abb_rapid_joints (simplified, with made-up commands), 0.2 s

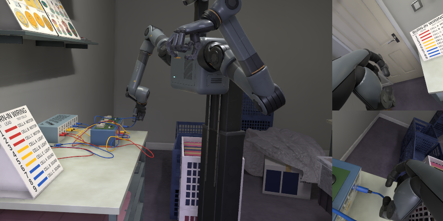R joints 36 120 -108 118 -142 40 3, 123 -587 887, 30 -5 -95, -60 -79 -15, 10, tips 17 28 107, 26 65 109, 6 44 75, -13 40 67. L joints -7 56 56 136 81 -99 13, 392 440 1297, 20 -2 -98, -97 11 -20, 10, tips 18 -28 107, 26 -65 109, 6 -44 75, -13 -40 67. Torso joints 769. Base. Camera 923 1381 1307, -45 -88 -16, -89 45 4
T_ROB_R: MoveAbsJ [35.8,119.5,-108.5,118.2,-142.5,39.7,2.7], v10, fine, tool0;
T_ROB_R: g_MoveTo 10.3;
T_ROB_R: Set_thumb [17.3,27.7,107.4];
T_ROB_R: Set_index [25.6,65.0,108.9];
T_ROB_R: Set_middle [5.6,44.1,74.8];
T_ROB_R: Set_ring [-13.1,40.1,66.8];
T_ROB_L: MoveAbsJ [-7.2,56.5,56.3,136.4,80.8,-98.9,12.6], v10, fine, tool0;
T_ROB_L: g_MoveTo 10.1;
T_ROB_L: Set_thumb [17.6,-27.7,107.4];
T_ROB_L: Set_index [25.6,-64.8,108.7];
T_ROB_L: Set_middle [5.6,-43.9,74.6];
T_ROB_L: Set_ring [-13.1,-39.7,66.9];
Set_torso [769.3];
Set_base [0.0,0.0,0.0];

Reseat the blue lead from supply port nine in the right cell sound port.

T_ROB_R: MoveAbsJ [35.9,119.1,-108.1,117.4,-141.6,39.6,1.9], v20, fine, tool0;
T_ROB_R: g_MoveTo 8.9;
T_ROB_R: Set_thumb [17.3,28.7,107.4];
T_ROB_R: Set_index [25.6,63.5,108.5];
T_ROB_R: Set_middle [5.6,44.2,74.5];
T_ROB_R: Set_ring [-13.5,40.1,66.9];
T_ROB_L: MoveAbsJ [-7.2,56.5,56.3,136.3,80.8,-98.9,12.6], v10, fine, tool0;
T_ROB_L: g_MoveTo 10.3;
T_ROB_L: Set_thumb [17.3,-28.1,106.7];
T_ROB_L: Set_index [25.5,-65.3,108.3];
T_ROB_L: Set_middle [5.6,-43.9,74.5];
T_ROB_L: Set_ring [-13.4,-40.5,66.4];
